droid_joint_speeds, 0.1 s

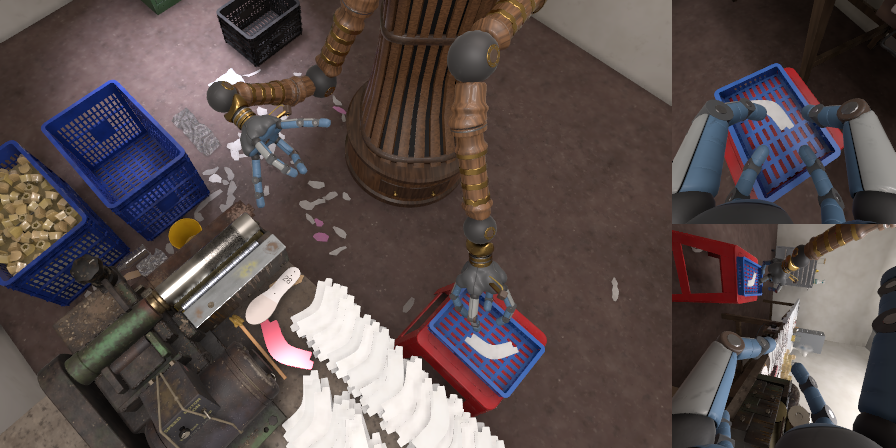R joints 80 16 -29 114 93 -98 -14, 564 -450 851, 68 71 -19, 55 -33 77, 40, tips 0 -30 179, 145 0 158, 0 30 179, -146 0 157. L joints -43 96 141 77 -16 -5 33, 902 72 613, 67 17 -73, 68 -55 49, 75, tips 0 47 179, 47 0 178, 0 -47 179, -47 0 178. Torso joints 125. Camera 1117 -350 1846, -37 0 -93, 0 100 0

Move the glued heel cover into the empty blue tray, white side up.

[0.00, 0.00, 0.00, 0.00, 0.00, 0.00, 0.00, 0.80, 0.000, 0.000, 0.000, 0.000, 0.000, 0.000, 0.000, 0.000, 0.000, 0.000, 0.000, 0.000, -0.06, 0.17, 0.00, 0.19, -0.02, -0.03, -0.04, 0.62, 0.000, 0.000, 0.000, 0.000, 0.000, 0.000, 0.000, 0.000, 0.000, 0.000, 0.000, 0.000, -0.001]
